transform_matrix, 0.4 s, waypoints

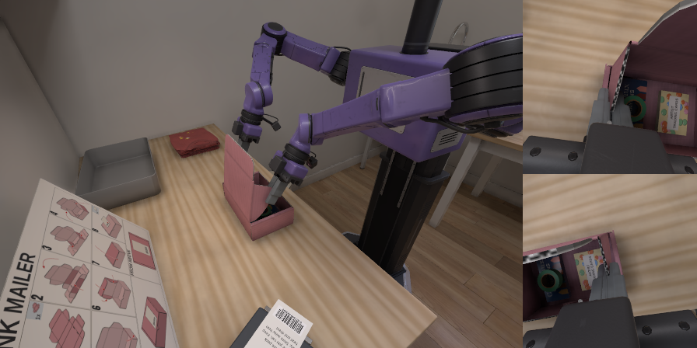R 532 -149 154, 39 2 -92, 4 -100 0, 2. L 513 56 129, 57 4 -82, 7 -100 -1, 6. Base. Camera 707 511 550, -29 -77 -57, -92 38 -5
right matrix: 0.919 0.045 0.391 0.532 0.040 -0.999 0.021 -0.149 0.391 -0.004 -0.920 0.154; gripper: 0.002
left matrix: 0.821 0.067 0.567 0.513 0.050 -0.998 0.044 0.056 0.568 -0.008 -0.823 0.129; gripper: 0.006
base: 0.000 0.000 0.000

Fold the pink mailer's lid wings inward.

right matrix: 0.773 -0.013 0.634 0.509 -0.031 -0.999 0.017 -0.147 0.634 -0.033 -0.773 0.131; gripper: 0.000
left matrix: 0.612 0.120 0.781 0.497 0.077 -0.993 0.093 0.051 0.787 0.003 -0.617 0.109; gripper: 0.000
